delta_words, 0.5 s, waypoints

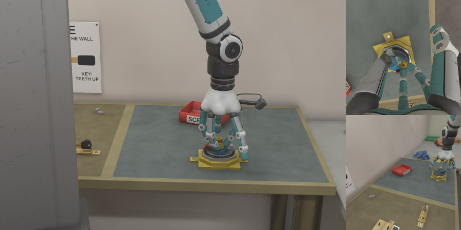R 125 585 1350, 0 100 0, -95 0 -30, 14, tips 0 -15 147, 89 -29 145, 9 12 147, -9 12 146, -89 -29 145. Camera 647, 0 35 94, 100 -1 0

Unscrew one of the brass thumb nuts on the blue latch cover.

R down 1 near 1 cw 16 open 3t500499500i501499499m501501500r498502500l500500500
